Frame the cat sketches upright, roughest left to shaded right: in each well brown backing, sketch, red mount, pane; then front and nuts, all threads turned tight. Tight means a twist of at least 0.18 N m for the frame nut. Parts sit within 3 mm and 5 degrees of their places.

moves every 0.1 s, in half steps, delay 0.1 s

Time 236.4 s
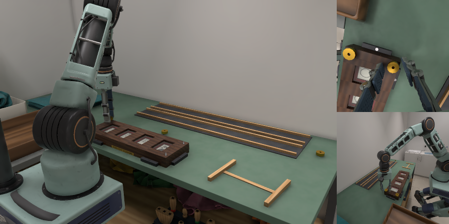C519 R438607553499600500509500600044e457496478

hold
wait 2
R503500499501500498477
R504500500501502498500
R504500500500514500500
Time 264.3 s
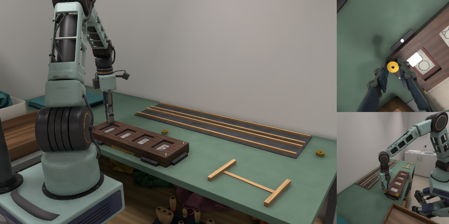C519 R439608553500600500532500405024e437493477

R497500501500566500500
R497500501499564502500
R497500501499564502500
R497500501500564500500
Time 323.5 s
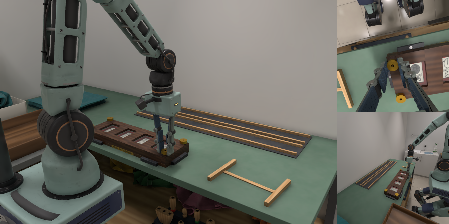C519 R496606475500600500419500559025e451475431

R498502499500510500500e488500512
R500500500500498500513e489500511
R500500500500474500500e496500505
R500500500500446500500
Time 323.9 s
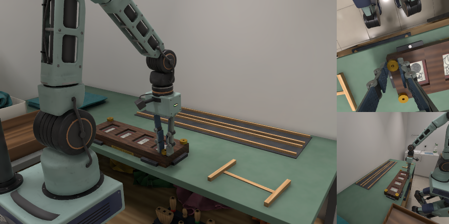C519 R496607475500600500422500562028e450475433

R500500500500418500500
R500500500500400500500
R500500500501396498500
R500500500501396498500
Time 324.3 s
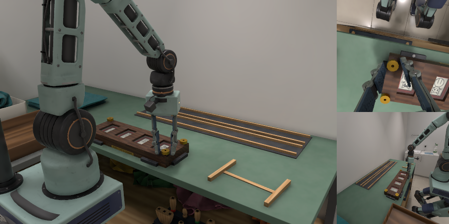C519 R496607475500600500400500510038e450475433

R500500500498394499500
R500500500498394499500
R500500500500394500500
R500500500500394500500
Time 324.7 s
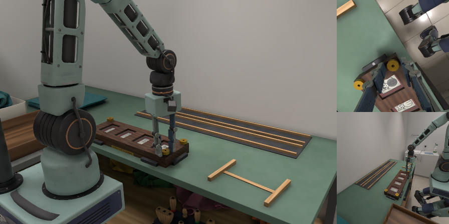C519 R496607475500600500423500436038e450475432

R500500500498394499500
R500500500499394497500
R500500500500394500500
R500500500500392500500
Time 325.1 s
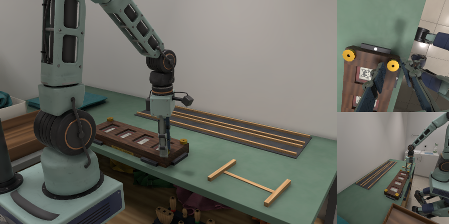C519 R496607475500600500493500400038e450475432

R500500500500392500500
R500500500498394499500
R500500500498396499500
R500500500500394500500
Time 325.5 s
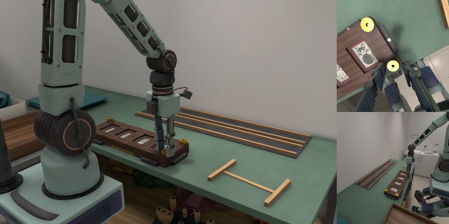C519 R496606475500600500567500426038e450475432

R500500500500394500500
R500500500501394498500
R500500500501394498500
R500500500498394499500
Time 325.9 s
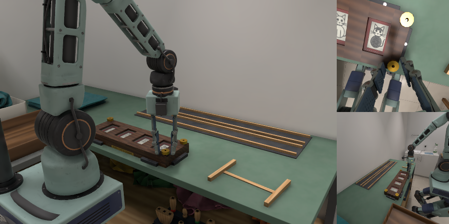C519 R496607475500600500600500497038e450475432

R500500500498396499500
R500500500500394500500
R500500500500394500500
R500500500499394497500
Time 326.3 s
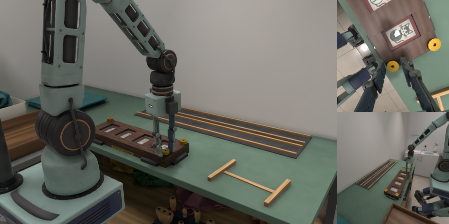C519 R496607475500600500578500562038e451475432

R500500500501396498500
R500500500500404500483
R500500500498424499500
R500500500500450500500
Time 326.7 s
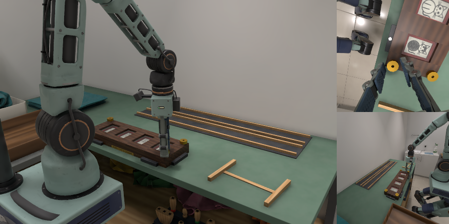C519 R496607475500600500502500600035e451475431

R500500500500476500500
hold
R500500500500500500495
hold
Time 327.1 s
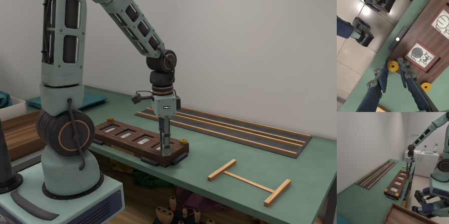C519 R496607475500600500479500598025e451475431

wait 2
R500500500500546500500
R500500500500592500500
R500500500502608501500
R500500500502610501500
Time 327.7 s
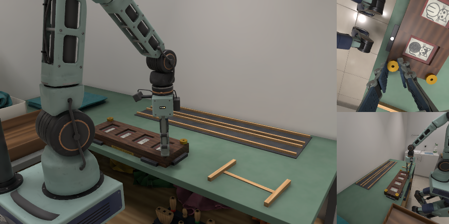C519 R496607475500600500503500600025e451475431

R500500500500610500500
R500500500500610500500
R500500500502610501500
R500500500502610501500
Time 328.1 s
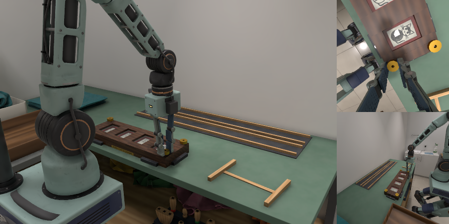C519 R496607475500600500582500557025e450475432

R500500500501608503500
R500500500501608503500
R500500500500610500500
R500500500500610500500
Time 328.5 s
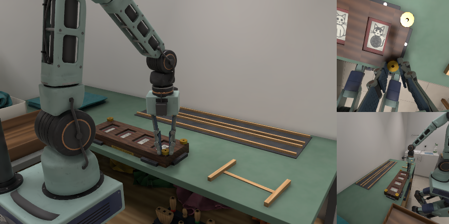C519 R496607475500600500597500478025e450475432

R500500500502610501500
R500500500502610501500
R500500500502610501500
R500500500501608503500
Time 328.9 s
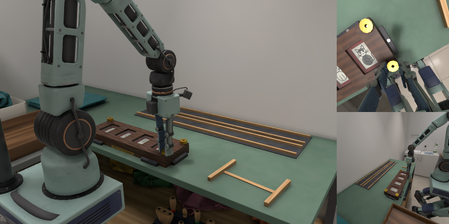C519 R496607475501600500549500413025e450475432

R500500500501610503500
R499500502502610501500
R497500501500610500500
R499500502502610501500
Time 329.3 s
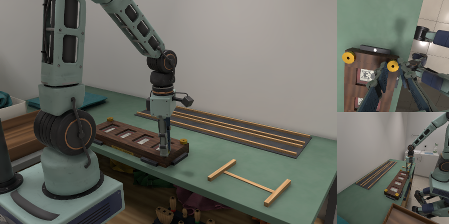C519 R496607475500600500469500405025e450475432

R499500502502610501500
R499500502502610501500
R499500502500608500500
R499500502502610501500
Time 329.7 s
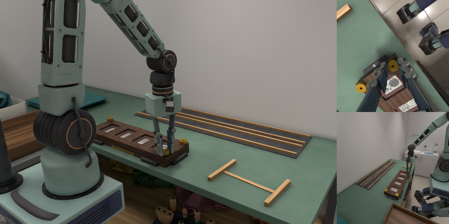C519 R496607475500600500413500451025e450475433

R499500502502610501500
R499500502502606501500
R499500502500586500500
R499500502500560500513
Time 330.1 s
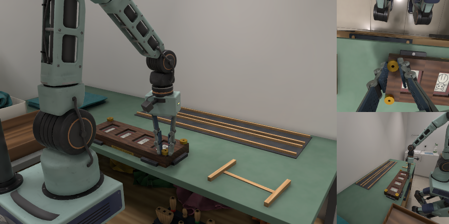C519 R496607475500600500408500539025e450475433

R499500502500510500500
R500500500500464500500
R501500498500426500500
R500500500500404500500
